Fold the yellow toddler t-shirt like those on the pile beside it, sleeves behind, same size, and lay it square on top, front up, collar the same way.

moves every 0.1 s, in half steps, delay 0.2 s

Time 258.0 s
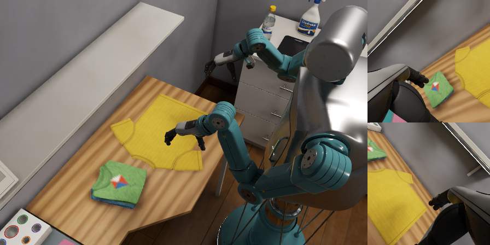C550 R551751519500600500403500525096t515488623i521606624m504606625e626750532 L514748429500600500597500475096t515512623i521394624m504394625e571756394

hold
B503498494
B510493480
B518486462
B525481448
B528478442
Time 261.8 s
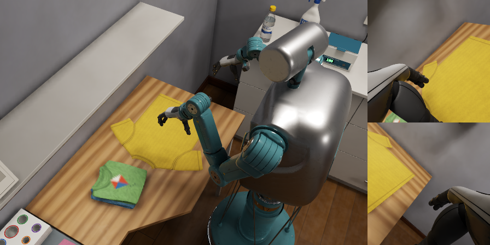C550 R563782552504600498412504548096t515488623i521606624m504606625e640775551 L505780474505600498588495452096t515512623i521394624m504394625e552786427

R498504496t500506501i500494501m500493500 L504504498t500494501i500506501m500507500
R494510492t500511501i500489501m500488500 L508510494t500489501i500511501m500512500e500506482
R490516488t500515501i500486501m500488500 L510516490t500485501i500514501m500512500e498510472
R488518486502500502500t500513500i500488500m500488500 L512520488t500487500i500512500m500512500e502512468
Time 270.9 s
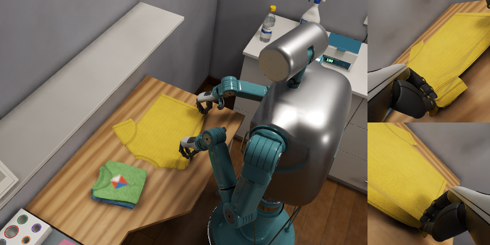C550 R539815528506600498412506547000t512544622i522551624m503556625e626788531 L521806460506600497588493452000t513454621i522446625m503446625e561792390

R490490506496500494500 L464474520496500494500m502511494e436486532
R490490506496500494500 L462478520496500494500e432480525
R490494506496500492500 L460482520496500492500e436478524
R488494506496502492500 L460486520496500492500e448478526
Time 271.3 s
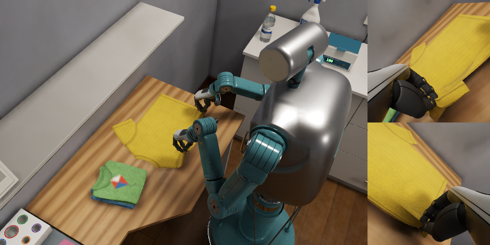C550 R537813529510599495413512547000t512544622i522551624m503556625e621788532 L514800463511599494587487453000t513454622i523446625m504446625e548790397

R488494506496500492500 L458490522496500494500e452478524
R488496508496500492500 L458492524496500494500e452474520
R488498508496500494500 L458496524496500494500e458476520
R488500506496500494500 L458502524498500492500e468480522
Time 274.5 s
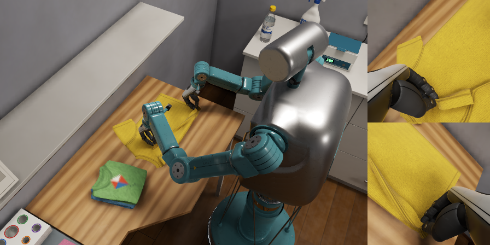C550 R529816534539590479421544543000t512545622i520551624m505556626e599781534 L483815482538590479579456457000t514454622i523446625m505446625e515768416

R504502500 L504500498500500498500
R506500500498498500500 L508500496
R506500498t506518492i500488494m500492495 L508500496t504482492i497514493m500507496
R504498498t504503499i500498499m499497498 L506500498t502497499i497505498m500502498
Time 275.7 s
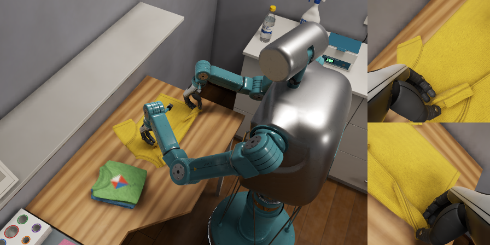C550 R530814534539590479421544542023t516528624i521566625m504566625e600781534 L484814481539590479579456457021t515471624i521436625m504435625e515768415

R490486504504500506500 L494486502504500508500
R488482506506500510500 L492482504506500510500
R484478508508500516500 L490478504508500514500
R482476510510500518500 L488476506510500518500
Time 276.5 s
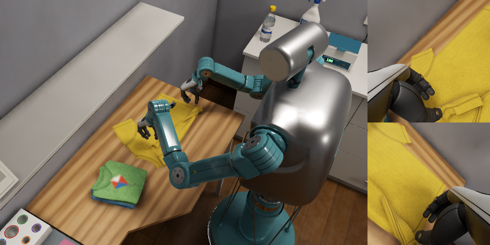C550 R524806537523597488415526546028t515525624i521568625m504568625e601781536 L480806483523597488585474454028t515475624i521432625m504431625e515769411

R478472510510500522500 L486474506510500520500
R480474510510500518500 L488474506510500520500
R484478510510500516500 L488478506508500516500
R486482508508500514500 L490482506508500512500
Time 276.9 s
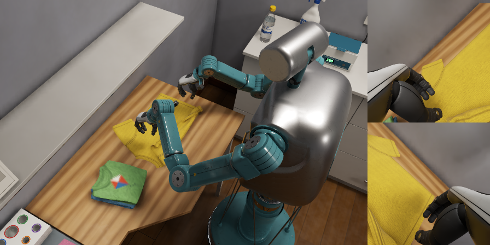C550 R519800540508600495412509547028t515525624i521568625m504568625e602781537 L476800485508600496588491453028t515475624i521432625m504431625e515769408

L494490504504500508500
hold
R500500500 L500500500
hold
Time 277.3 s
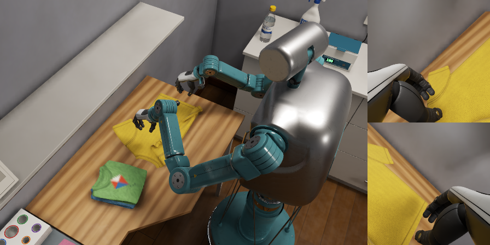C550 R516797541500600500412500547028t515525624i521568625m504568625e602781537 L474797486500600500588500453028t515475624i521432625m504431625e515770407

hold
R508502496502500504500 L508506498504502504500
R518506490504500510500 L516512498506504508500
R528508484506500512500 L524516496508506512500
R530508482508500514500 L528516496508506514500
R532512480510502516500 L530522494510506516500
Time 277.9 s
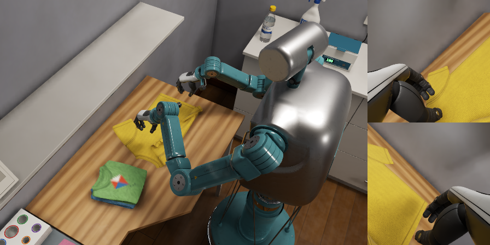C550 R518798541497600501412497547028t515525624i521568625m504568625e606782537 L476798486498600502587503451028t515475624i521432625m504431625e516771405

R536514478510502518500 L530524494510508516500
R538518476510500518500 L534524494510508516500
R540522476510500518500 L534522494512508518500
R538526478508500518500 L534524494512508518500e526516460
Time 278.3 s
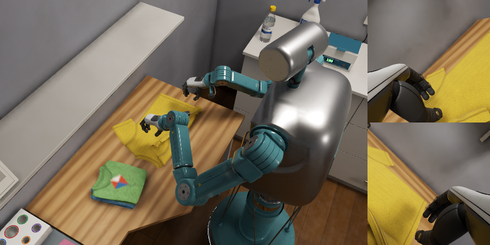C550 R524800537486599508414484547028t515525624i521568625m504568625e618786534 L482802485487599509584516448028t515475624i521432625m504431625e521776397

R536526478508500518500 L534524494512508516500
R534528478510500516500 L532522496510508514500
R532528480510500514500e562496482 L528520496510508514500
R528524484508500514500e554494486 L524518496508506514500
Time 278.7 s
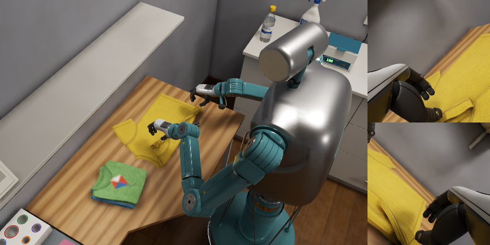C550 R532805532473595514417469546028t515525624i521568625m504568625e633788529 L488807484475595519578531445028t515475624i521432625m504431625e527780389

R522524486504500512500e544496482 L520516496506504510500
R516526490502500506500 L512520496504502506500
R508528496 L506524498502502502500
R500524502 L500524502
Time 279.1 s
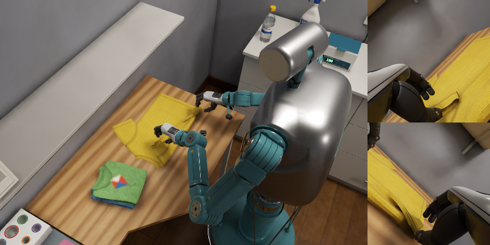C550 R537810529463591520420458544028t515525624i521568625m504568625e645788525 L493810484468591525572541444028t515475624i521432625m504431625e533782384

R492518506 L496516504
R484508508 L490508510
R478502510 L486502514
R478500512 L482500516
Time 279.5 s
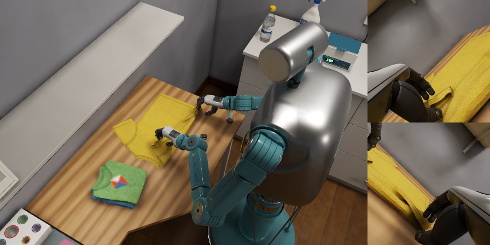C550 R538815528463591520421458544028t515525624i521568625m504568625e647788524 L494815484467591526571542444028t515475624i521432625m504431625e535783384

R478500514 L482500516
R478500514 L482498516
R476500512 L482498516
R478500512 L482500514
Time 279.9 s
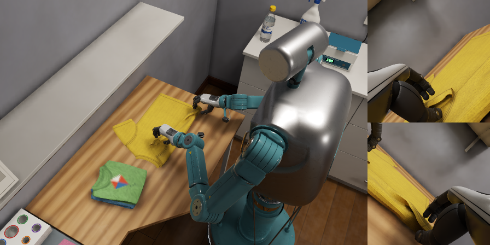C550 R533815531463591520421458544028t515525624i521568625m504568625e642789525 L490815487467591526571542444028t515475624i521432625m504431625e533783387

R478500512 L482500514
R478500512 L482500516
R476500512 L482500516
R476500512 L482500516
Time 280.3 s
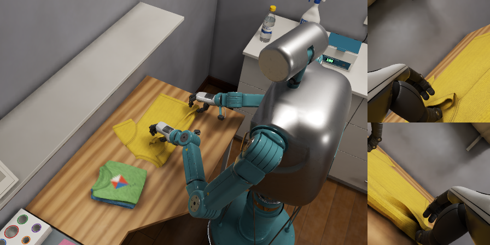C550 R528815534463591520421458544028t515525624i521568625m504568625e638789526 L487815490467591526571542444028t515475624i521432625m504431625e531782391

R478500512 L484500514
R478500512 L484498516
R478500514 L482500516
R478500514e478496514 L482500516e486492518
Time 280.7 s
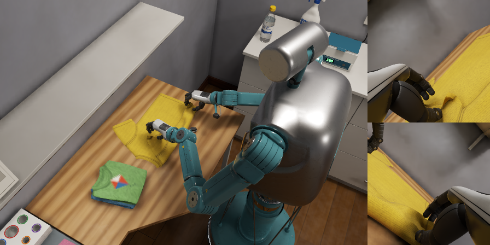C550 R523815536463591520420458544028t515525624i521568625m504568625e633789527 L483815494467591526571542444028t515475624i521432625m504431625e530782395

R476500512 L482500516
R476500512 L482500516
R478500512 L484500516
R478500512 L484498514
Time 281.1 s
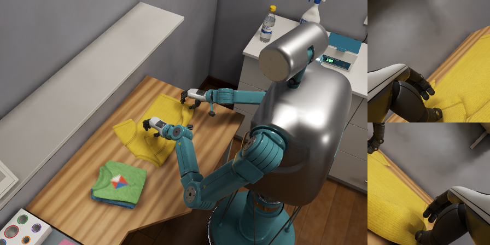C550 R518815539463591520421458544028t515525624i521568625m504568625e628789529 L479815497467591526571542444028t515475624i521432625m504431625e527781398

R478498510 L482498514
R482486510498500494500 L482488508496496494500
R486474510494500488500 L484474502492492488500
R486464508490500484500 L484462498490488484500
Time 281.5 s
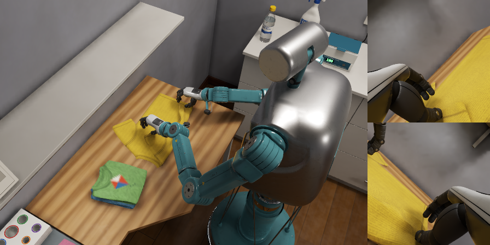C550 R514815541463591520421458544028t515525624i521568625m504568625e624788530 L476815500467591526571542444028t515475624i521432625m504431625e526779402

R484458508488500480500 L484458498488486482500
R482456508488500478500 L482456498486486480500
R482456510490500480500 L482456498486486480500
R486460508490500482500 L484460496488488482500
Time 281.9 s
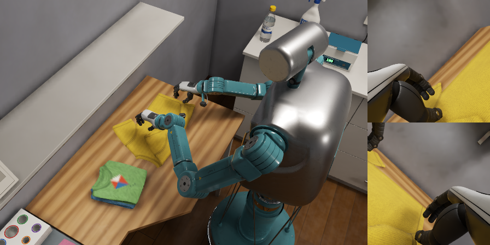C550 R511808543473595514417470546028t515525624i521568625m504568625e615786535 L472808500475595518579530447028t515475624i521432625m504431625e521776407

R488468506492500484500 L488468498490490486500
R492482502494500490500 L492480498e484480514
hold
L500500500500500500500
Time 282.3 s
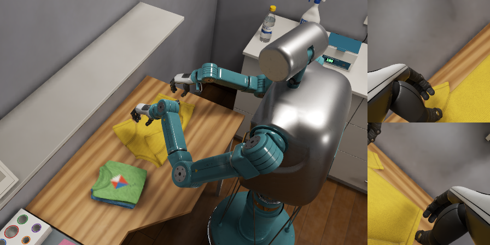C550 R508800544486599507413484548028t515525624i521568625m504568625e604781538 L470800499487599508587515452028t515475624i521432625m504431625e517770414

L500500500
hold
R502502500500500498500 L502502496498500498500
R504506498498500494500 L510506492496500494500
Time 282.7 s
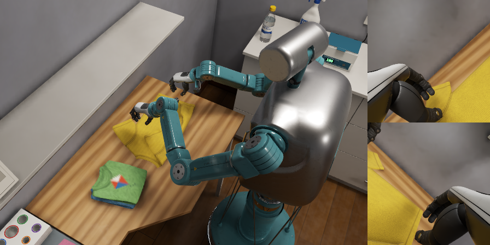C550 R508800544488599506413486548028t515525624i521568625m504568625e603781538 L469799499488599507587514453028t515475624i521432625m504431625e516769414

R504508496496500490500 L516510488496500490500
R504510494494500488500 L520514484494500488500
R504514492492500486500 L522516482492500486500
R506516492490500484500 L526516480490500484500
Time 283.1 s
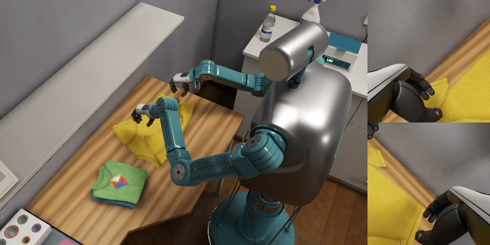C550 R509801544493600504413492548028t515525624i521568625m504568625e602780538 L472801497493600504588509453028t515475624i521432625m504431625e516769414

R508516492490500484500 L528518478490500482500
R508516490492500484500 L530518476490500482500
R506518490492500482500 L530518476490500482500
R506518490490498482500 L530518478490500480500
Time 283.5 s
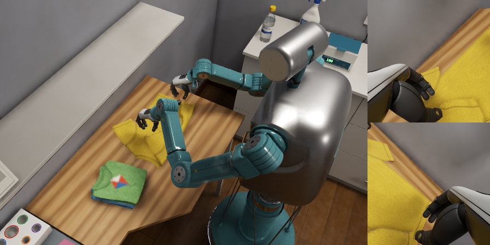C550 R511804542504600498412505548028t515525624i521568625m504568625e599779538 L478805492504600498588495452028t515475624i521432625m504431625e516770412

R508518490490498482500 L530520478490500480500
R508516492490500482500 L530520478490500482500
R506516490492500484500e482488506 L526518478492500484500
R506514492492500486500e486488510 L524516480492500486500
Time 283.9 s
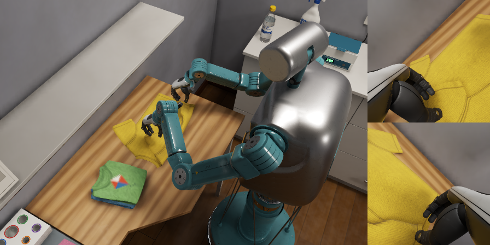C550 R513808539517598491414519546028t515525624i521568625m504568625e595778537 L485809487518598491586480453028t515475624i521432625m504431625e517771411

R506512494492500486500e488488510 L522514482492500486500
R504510494494500488500e488488508 L518512486494500488500
R504512496496500492500e494492506 L514514488496500492500
R504520498e502500502 L510518492
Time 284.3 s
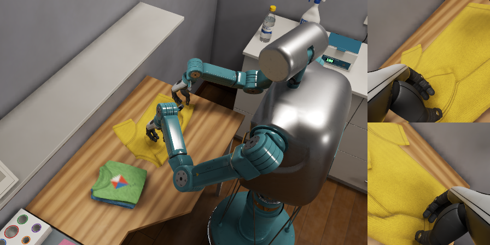C550 R514811537528595485416531545028t515525624i521568625m504568625e592776538 L490812483528595485583469455028t515475624i521432625m504431625e518772410

R502520500 L506518496498500498500
R502516500 L504512498
R502510500 L502508500
hold
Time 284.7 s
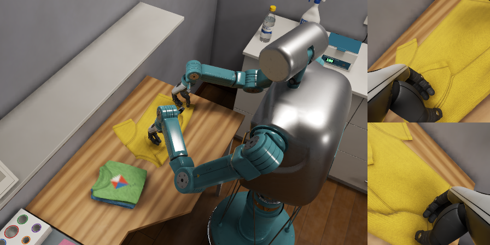C550 R515814537530594484417534545028t515525624i521568625m504568625e592775539 L492815481531594484582465455028t515475624i521432625m504431625e519774409

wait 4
R500502498
R500504498 L500502500500500502500
R508504496500502498500 L504502498
R514502496 L506502496
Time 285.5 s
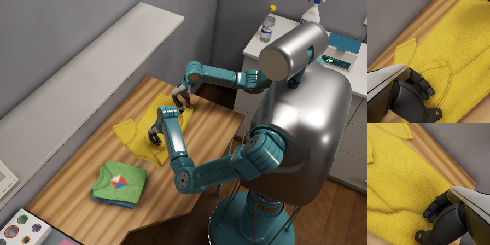C550 R515815537530594484417534545028t515525624i521568625m504568625e593776539 L492816481531594484582465455028t515475624i521432625m504431625e520774409

R518500496500500500500 L508500494
R518498496 L508500494
R518500496 L508500494
R516500496 L506500494
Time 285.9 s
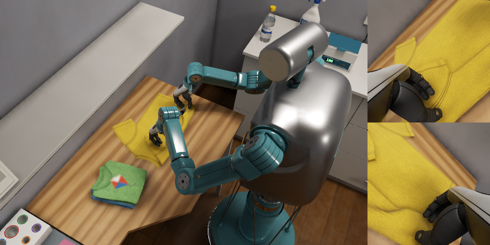C550 R518816536530594484418534545028t515525624i521568625m504568625e594777538 L493816480530594484583466455028t515475624i521432625m504431625e520774408

R518500496 L506500496
R518500496 L506500496
R510500498
L502500498
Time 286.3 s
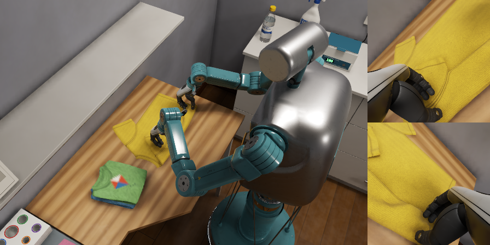C550 R521816535530594484417534545028t515525624i521568625m504568625e598778539 L495816479530594484583466455028t515475624i521432625m504431625e521775407

hold
hold
L502502500
R502502500498500500500 L502504500500498498500
R508502498 L506504498
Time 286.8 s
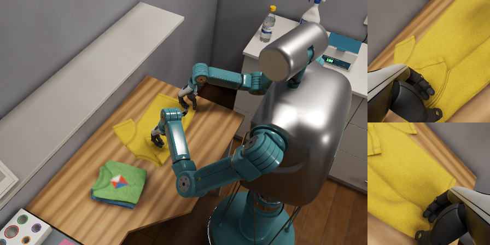C550 R523816535530594484417534545028t515525624i521568625m504568625e599779539 L495816479530594484583466455028t515475624i521432625m504431625e521775407

R514502496 L508502496
R516500494 L510500492
R514500496 L510500492
R514500496 L510500494
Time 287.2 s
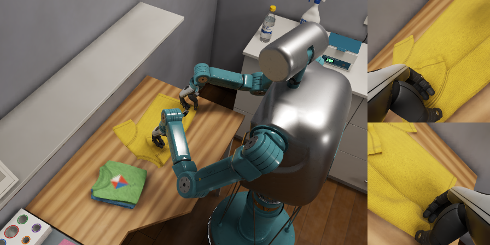C550 R525816534530594483417534545028t515525624i521568625m504568625e600779539 L496816478531594484583465456028t515475624i521432625m504431625e522776406

R516502496 L510500494
R516502496 L510502492
R514500496 L508502492
R508500496 L506500496i500499501
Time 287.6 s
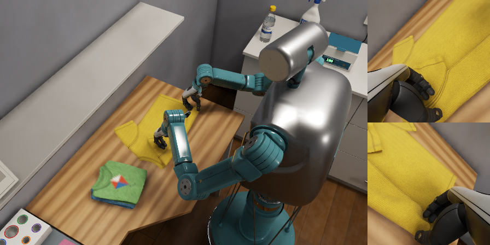C550 R528816533530594483417534545028t515525624i521568625m504568625e603780539 L499816477531594484583465456028t515475624i521432625m504431625e522777404

hold
hold
hold
R500490500 L500492500
R500482500t500497500i500503500m500503500 L498484500t500502500i500498500m500498500
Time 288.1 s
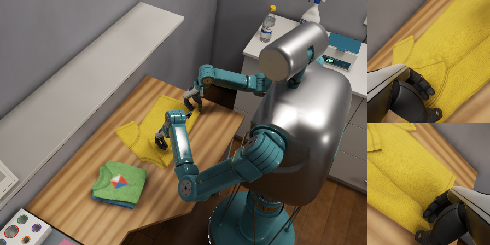C550 R529816533530594483417535545028t515525624i521568625m504568625e605781539 L500816476531594484583465456029t515475624i521431626m504431625e523777403

R496484498502500504500 L492484498504500504500t500508500i500492499m500492500
R490490498506500508500 L486490496506502508500t500511500i500489499m500489500
R486494496508500512500 L480494494506502512500t500509500
R484496496508500514500 L476496494506500514500
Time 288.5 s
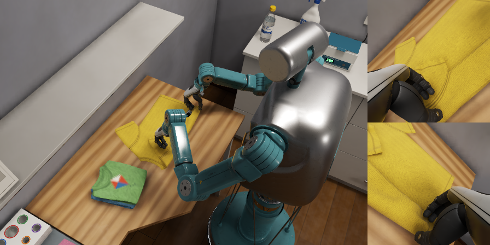C550 R529814533529594484417533545032t515523624i521571625m504571625e604780540 L499814476530594485583467456034t515478624i521428626m504428625e522777403

R482498494508500514500 L474498494508500516500e494496476
R480496494508500516500 L472498492508500516500
R480498494508500518500 L470500492510500516500
R480502494510500518500 L472504492510500516500
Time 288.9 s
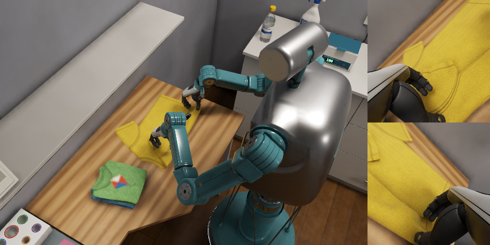C550 R525813532520597489415523547034t515523624i521571625m504571625e605781539 L494813475520597489586477454051t515486624i521420625m504420625e522776399

R482506496510500516500 L474506492508500516500
R482508494508500514500 L474508494508500516500
R484508496506500512500 L478508494508500514500
R488508496506498510500 L484508494506500510500
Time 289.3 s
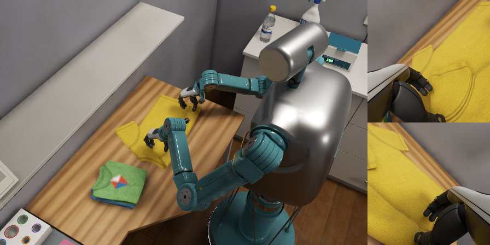C550 R521813531508600496413509548034t515523624i521571625m504571625e607783537 L487814474509600496587490452051t515486624i521420625m504420625e522776394

R494514498 L490510498502500506500
R500520500502500502500 L496516500
R500516500 L500512500
R500506500
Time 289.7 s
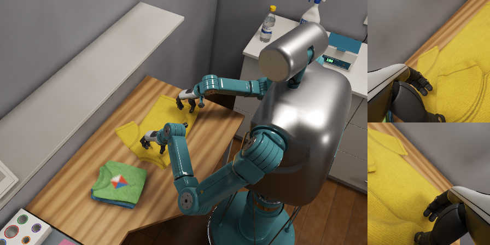C550 R518815531502600500412501547034t515522624i521571625m504571625e608784536 L483816473501600500588499452051t515486624i521420625m504420625e523777391

hold
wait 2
R500502500 L500502500
hold
R500504500 L500504500
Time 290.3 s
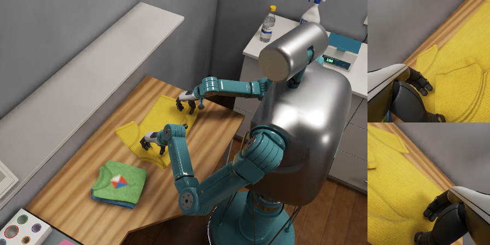C550 R518817531501600500412501547034t515522624i521571625m504571625e609784535 L483817473501600499588499452051t515486624i521420625m504420625e523777391

hold
R500502500 L500504500
R500502500
hold
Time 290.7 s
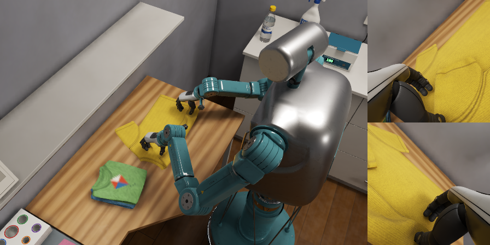C550 R518818531501600500412501547034t515522624i521571625m504571625e609784535 L483818473501600499588499452051t515486624i521420625m504420625e524777391

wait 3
R500502500
L500502500
hold
L500504500
R500502500
Rt500497500i500502500m500502500 Lt500502500i500498500m500498500
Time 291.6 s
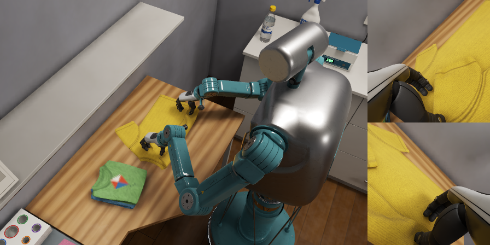C550 R518818531501600500412501547034t515522624i521571625m504571625e609784535 L483818473501600499588499452051t515486624i521420625m504420625e524777391

R502502500 L502502500t500503500
R504502498t500495500i500503500m500503500 L504502498t500504500i500497500m500497500
R504502498 L506502498t500505500m500497500
R504502498t500494500i500503500m500503500 L506502496t501506500i500497500m500497500
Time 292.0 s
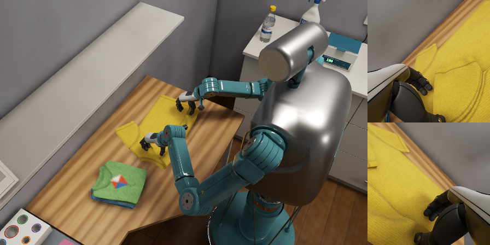C550 R518818531501600500412501547037t515521624i521573625m504573625e609784535 L484818473501600499588499452054t515487624i521418625m504418625e524777391

R504502498t500495500 Lt501507500i500497500m500497500
R504502498t500494500i500503500m500503500 L504502498t501507499i500497500m500497500
R504502498 L506502498t500508499i500496500m500495500
R504502498t500494500i500503500m500504500 L506502496
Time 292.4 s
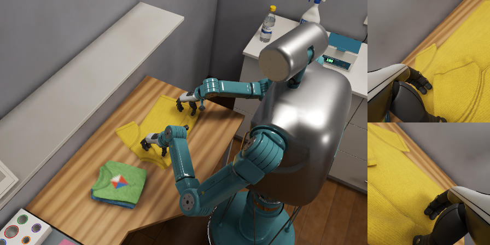C550 R519818530501600500412501547045t515516624i521576625m504576625e610784535 L485818472501600499588499452062t515492624i521415625m504415625e524778390

R504502498m500503500 L504502496t500507500i500496500m500494500
Rt500494500i500504500m500504500 L504502498t500506500i500496500m500494500
R504502498 L504502498t500506500i500496500m500494500
Rm500503500 L504502498i500497500m500495500
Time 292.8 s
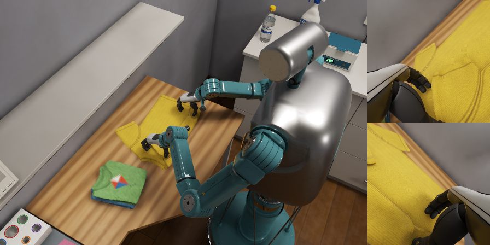C550 R520818530501600500412501547052t515512624i521579625m504580625e610785535 L486819471501600499588499452075t516500624i521410625m504410625e525778389

Lt500502500i500498500
hold
Rt500499501 Lt499499500
hold
Rt500500501 Lt499498501m500498501
Rt500501500i500499500 Lt500498501m500499501
R500502500t501506499i500496500m500498500 Li500501500
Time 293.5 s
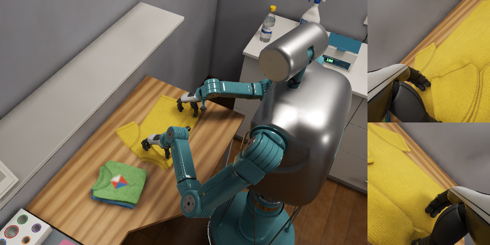C550 R520818529501600500412501547057t515510625i521582625m504583625e611785535 L486819471501600499588499452081t515502624i521407625m504406625e525778389

R500496500t501512498i500492499m500496499 L500498500t500494500i500504500m500501500
R500488500t501514498i500491499m500495499 L500490500t500488501i500508501m500504500
R496476502t500508500m500495500 L498476502t501482501i500511501m500506500
R494466502t499497501i500501501m500500501 L494466504t501486500i500509500m500506500
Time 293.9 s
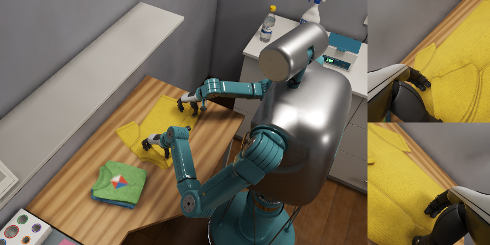C550 R520818529502600500412501547044t516518624i521576625m504580625e611785535 L487818471501600499588499452075t515498625i521410625m504406626e525778389

R494470504t499500501i500498501m500496501 L492470506t501479497i499514499m500509499
R494482508t499502500i500497500m500491500 L488480508t499508499i500500499m500501500
R492488512t500504500i500495500m500488500 L486486514502498500500t499507500i500501500m500503500
R490488514500498502500t500504500i500496500m500495500 L484488516t499503500i500505500m500508500
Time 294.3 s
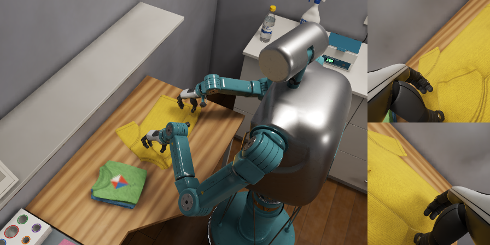C550 R519812530501600500412501547037t515521624i521572625m504575625e609784536 L485812472501600499588499452042t516477624i521424625m504415625e523777390

R490486516t500503500i500496500m500496500 L482488516t500490500i500512500m500512500
R490486518500498500500t500503500i500497500 L480486518500498502500t500488500i500510500m500512500
R488486518498498500500t500503499m500498499 L478486520t500493500m500512500
R488486520500496500500t500499500i500501500m500499500 L478484522500498500500t500496500m500505500
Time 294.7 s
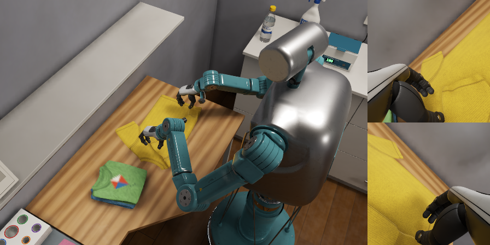C550 R517809533500600500411500547026t515526624i521567625m504566625e607783537 L482810475501600500588499453037t515480625i521431625m504424625e521776393

R488484520t500501500i500499500m500499500 L476484520500496500500i500501500m500502500
R488482520500498500500t501508498i500494498m500497499 L476482522t501486497i500509498m500503499
R488484520t501516496i500490497m500495498 L476482522t500498500i500501500m500501500
R488484520500498502500t500498501i500502501m500501501 L478482522500498500500i500498500m500502500
